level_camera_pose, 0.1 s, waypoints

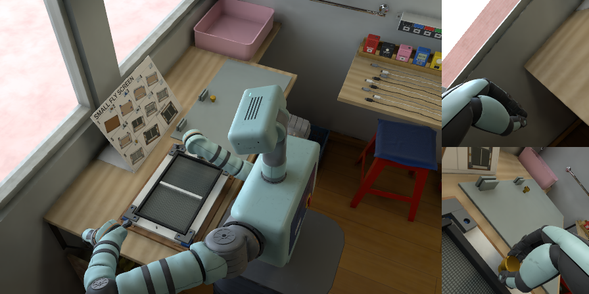R -80 1325 1135, -1 100 -1, 31 1 95, 21, tips 13 22 104, 18 55 105, 3 56 105. L -413 1258 681, -8 100 4, 90 9 -42, 0, tips 12 -35 104, 18 -42 105, 4 -41 105. Base. Camera 1384, 0 75 66, 100 0 0
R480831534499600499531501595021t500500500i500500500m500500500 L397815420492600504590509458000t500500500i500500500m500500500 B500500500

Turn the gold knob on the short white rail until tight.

R480831533500600500540500592006t502512497i500490497m500496499 Lt501496499i500503499m500501500 B500501500
